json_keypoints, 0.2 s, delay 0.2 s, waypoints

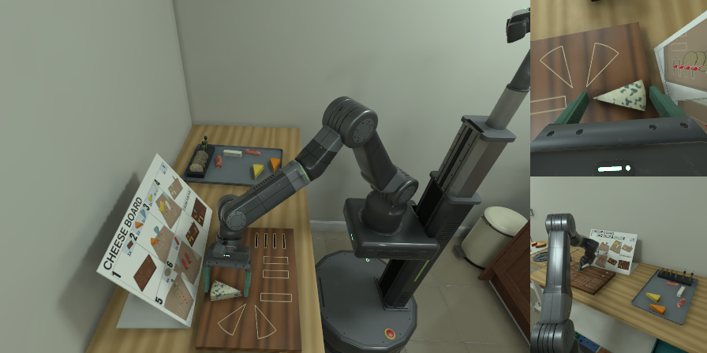R 615 365 46, 5 52 -85, 100 -9 0, 99. Base. Camera 516 774 782, 0 -78 -63, -100 -2 2
{"arm": {"points": [609.3, 302.3, 147.9, 555.7, 370.5, 45.8, 674.4, 360.1, 46.0]}, "base": [0.0, 0.0, 0.000]}

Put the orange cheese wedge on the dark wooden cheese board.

{"arm": {"points": [607.7, 281.6, 173.9, 554.4, 350.8, 72.3, 672.9, 339.1, 72.0]}, "base": [-0.2, -0.1, -0.001]}
